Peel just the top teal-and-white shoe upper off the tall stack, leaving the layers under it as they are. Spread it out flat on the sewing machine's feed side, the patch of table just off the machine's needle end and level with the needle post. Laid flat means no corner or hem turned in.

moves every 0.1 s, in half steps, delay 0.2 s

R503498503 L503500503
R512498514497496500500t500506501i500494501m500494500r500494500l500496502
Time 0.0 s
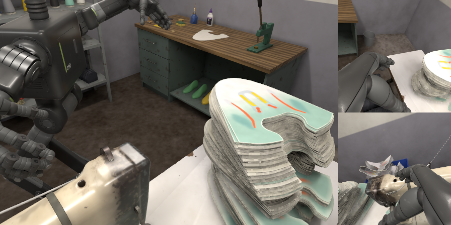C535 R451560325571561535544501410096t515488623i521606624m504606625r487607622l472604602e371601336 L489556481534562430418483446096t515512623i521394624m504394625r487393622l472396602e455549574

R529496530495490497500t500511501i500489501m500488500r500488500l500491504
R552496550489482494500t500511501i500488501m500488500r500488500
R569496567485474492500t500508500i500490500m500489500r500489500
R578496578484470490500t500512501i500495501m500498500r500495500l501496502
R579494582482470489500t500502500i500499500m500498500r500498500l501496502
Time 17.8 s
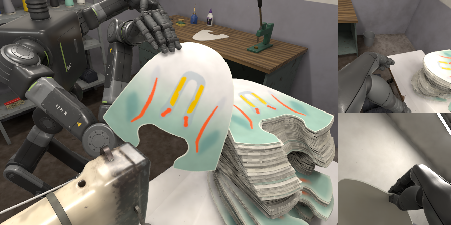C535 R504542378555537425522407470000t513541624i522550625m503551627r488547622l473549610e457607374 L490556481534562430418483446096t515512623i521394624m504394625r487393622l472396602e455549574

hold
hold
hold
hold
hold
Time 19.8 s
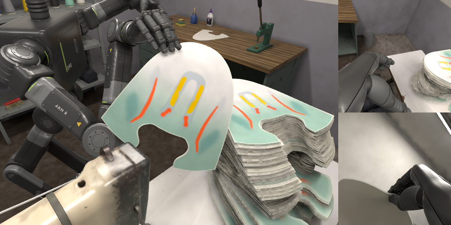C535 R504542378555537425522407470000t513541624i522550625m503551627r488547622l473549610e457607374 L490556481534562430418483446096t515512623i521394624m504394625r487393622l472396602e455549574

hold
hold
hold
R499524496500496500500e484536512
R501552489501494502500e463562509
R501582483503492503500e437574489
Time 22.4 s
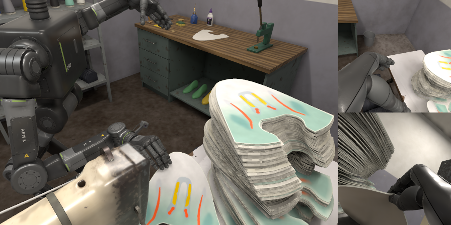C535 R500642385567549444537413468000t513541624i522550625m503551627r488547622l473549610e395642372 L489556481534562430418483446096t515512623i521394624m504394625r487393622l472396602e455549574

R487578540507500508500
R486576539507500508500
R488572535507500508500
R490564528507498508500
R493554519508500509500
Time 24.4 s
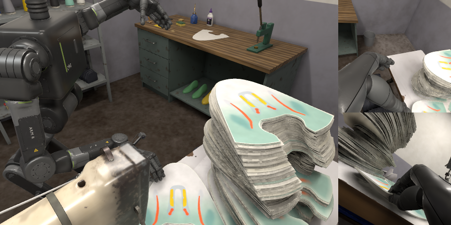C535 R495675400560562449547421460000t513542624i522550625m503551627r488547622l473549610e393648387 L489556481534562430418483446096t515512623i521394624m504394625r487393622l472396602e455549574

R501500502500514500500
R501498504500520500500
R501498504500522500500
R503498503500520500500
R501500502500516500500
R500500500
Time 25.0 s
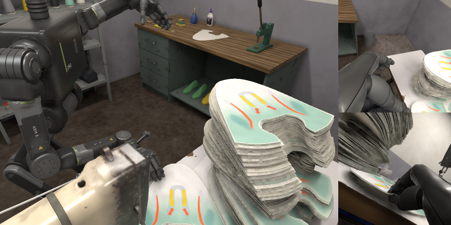C535 R495675400554562443542421455000t513542624i522550625m503551627r488547622l473549610e395649394 L489556481534562430418483446096t515512623i521394624m504394625r487393622l472396602e455549574

hold
hold
hold
R502498499500508500500
R503500500500516500500
R504500505500522500500
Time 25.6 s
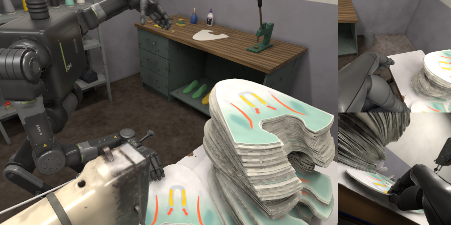C535 R495675400550562439538421452000t513542624i522550625m503551627r487547622l473549610e397650397 L489556481534562430418483446096t515512623i521394624m504394625r487393622l472396602e455549574

R504500505500522500500
R504498502500520500500
R503498500501516502500
R500498500501510502500
hold
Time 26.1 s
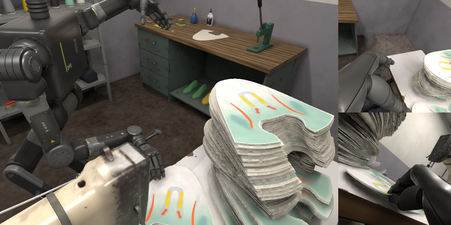C535 R495675401540561432530421447000t513542624i522549625m503551627r487547622l473549610e403650406 L490556481534562430418483446096t515512623i521394624m504394625r487393622l472396602e455549574

R499500498
hold
hold
R499498498500494500500
R499498498500486500500
R497500497500482500500
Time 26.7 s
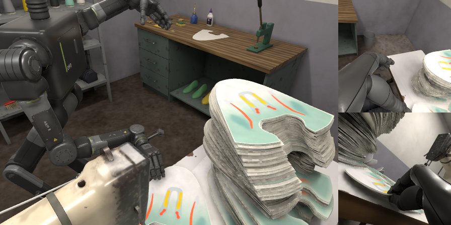C535 R495675401536562430528421445000t513542624i522549625m503551627r487547622l473549610e404650408 L489556481534562430418483446096t515512623i521394624m504394625r487393622l472396602e455549574

R499500498500480500500
R499500498500480500500
R499500498500478500500
R499498496499478498500
R497500497500478500500
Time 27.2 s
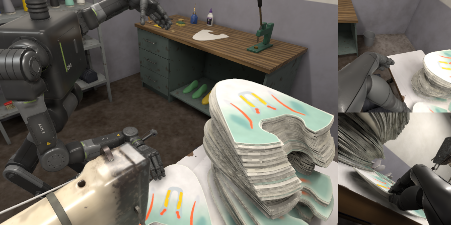C535 R495675401547562437537421451000t513542624i522549625m503551627r487547622l473549610e399650401 L489556481534562430418483446096t515512623i521394624m504394625r487393622l472396602e455549574

R499498498502482499500
R500498500502486499500
R500500500500492500500
hold
hold
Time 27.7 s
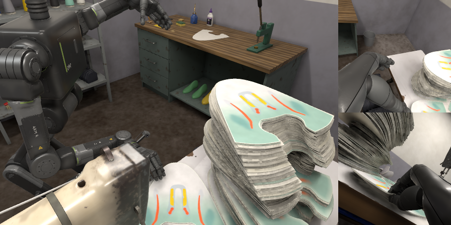C535 R495675401557562445544421457000t513542624i522549625m503551627r487547622l473549610e395649393 L489556481534562430418483446096t515512623i521394624m504394625r487393622l472396602e455549574

hold
R500498497500506500500
R502498496500514500500
R502498499500520500500
R502500499500520500500
R502500499500518500500
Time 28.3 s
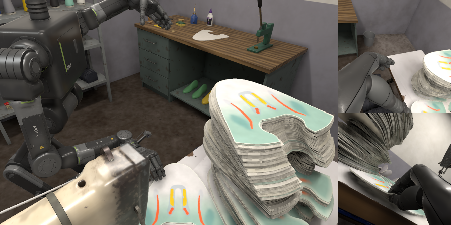C535 R495675401553562442541421454000t513542624i522549625m503551627r487547622l473549610e395650394 L489556481534562430418483446096t515512623i521394624m504394625r487393622l472396602e455549574

R500498497500516500500
R500498500500510500500
R499500498
hold
hold
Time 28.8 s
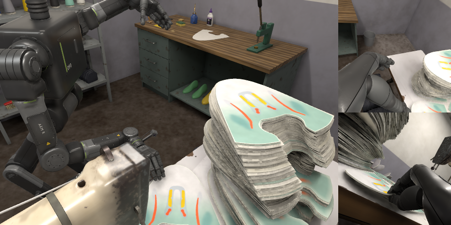C535 R495675401546561436535421450000t513542624i522549625m503551627r487547622l473549610e399650401 L489556481534562430418483446096t515512623i521394624m504394625r487393622l472396602e455549574

Rt507537480i497479490m502488493r500502500l499502500
Rt504517492i499498499m501500497r499511501l498510501
Rt503492499i500514500m502513500r500515500l498517501
Rt502482500i500519500m502517499r500520500l500517500
Rt503479501i499519499m502517499r501513499
Ri499512499m501510499r500509499l501506499
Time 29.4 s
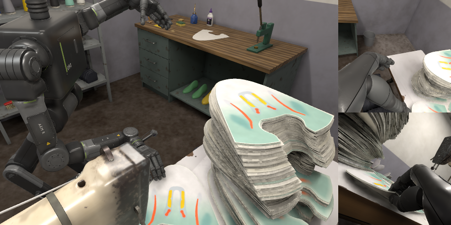C535 R495675401546561436535421450002t514540623i521557626m503558626r487559622l471561611e399650401 L489556481534562430418483446096t515512623i521394624m504394625r487393622l472396602e455549574

Ri500504500m501503500l501505499
Rt500491501i500499500r500502500
Rt500490501m500499500
Rt500489501
Rt500489502
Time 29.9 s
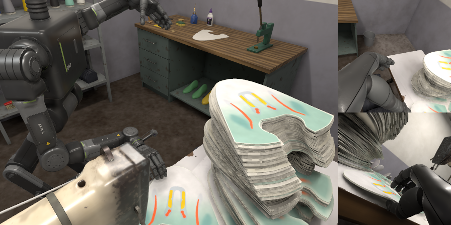C535 R495675400546561435535421450027t515528623i521570625m504570626r487571622l473572609e399650401 L489556481534562430418483446096t515512623i521394624m504394625r487393622l472396602e455549574

Rt500488502
R494504508t499487502
R484506522
R476508534t499487502
R472508538t499486502e490500516
R469500543t499485502e489500518
R468476546t500502500
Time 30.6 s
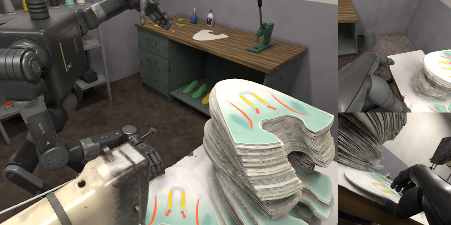C535 R493674404546561436535421450028t515527623i521570625m504570625r488571622l473572609e398651403 L489556481534562430418483446096t515512623i521394624m504394625r487393622l472396602e455549574

R467456547t501508499
R467438545t501509499
R470428542t500506499
R472426541
R475434535
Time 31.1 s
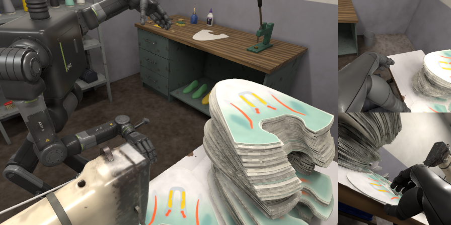C535 R485669414546562436535421450035t515520625i521570625m504570625r488571622l473572609e393651408 L489556481534562430418483446096t515512623i521394624m504394625r487393622l472396602e455549574

R481448527
R488468516
hold
hold
R500500497
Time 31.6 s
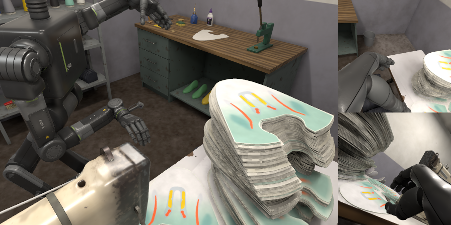C535 R479653424546562436535421450032t515524624i521570625m504570625r488571622l473572609e391650413 L489556481534562429418483446096t515512623i521394624m504394625r487393622l472396602e455549574

hold
hold
hold
hold
hold
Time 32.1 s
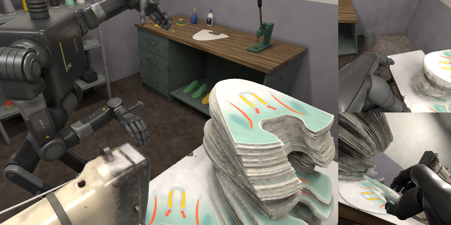C535 R478653424546561436535421450032t515524624i521570625m504570625r488571622l473572609e390650413 L489556481534562430418483446096t515512623i521394624m504394625r487393622l472396602e455549574

hold
hold
hold
hold
hold
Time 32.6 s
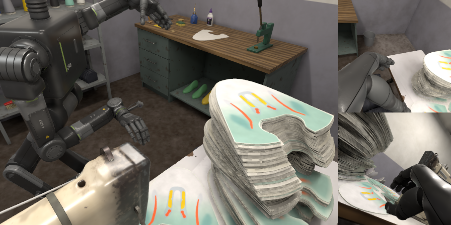C535 R478653424546561436535421450032t515524624i521570625m504570625r488571622l473572609e390650413 L489556481534562430418483446096t515512623i521394624m504394625r487393622l472396602e455549574

done
